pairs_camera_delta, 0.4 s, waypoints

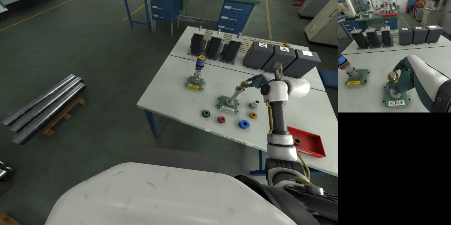R 432 -165 636, -48 2 88, 66 -65 38, 20, tips 15 24 125, 15 71 125, 6 45 63, -10 43 56, -22 42 51. Base. Camera 693, 0 -51 -86

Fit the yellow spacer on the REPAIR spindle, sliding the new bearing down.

position x=+0 y=+2 z=+3 rotation rx=+0.0 ry=+0.3 rz=+0.5 grip=-15 thumb thumb_x=+0 thumb_y=+7 thumb_z=-1 index index_x=+1 index_y=-8 index_z=-1 middle middle_x=+0 middle_y=+0 middle_z=+0 ring ring_x=+0 ring_y=+0 ring_z=+0 little little_x=+1 little_y=-2 little_z=+2 | base forward=+0 left=+1 turn_left=+0.0
